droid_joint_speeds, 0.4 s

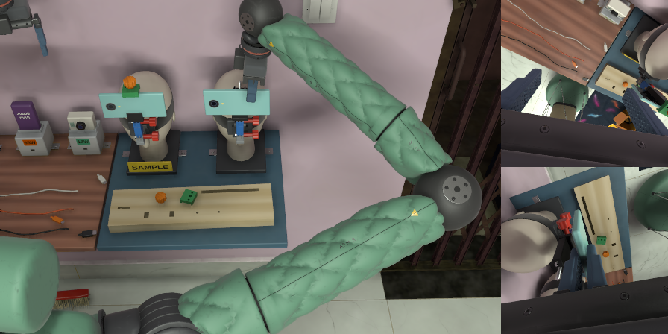R joints -29 101 54 112 -68 103 -39, 587 -530 353, 4 9 -100, -95 31 -1, 8. L joints 122 20 -96 84 -61 98 -116, 771 -43 436, 0 0 -100, 0 -100 0, 110. Torso joints 526. Camera -385 -261 1184, 66 -18 -73, -27 -96 -1

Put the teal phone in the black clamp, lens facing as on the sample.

[-0.05, 0.00, 0.04, -0.01, -0.02, -0.01, -0.02, 1.00, 0.00, 0.00, 0.00, 0.00, 0.00, 0.00, 0.00, 0.00, 0.000]
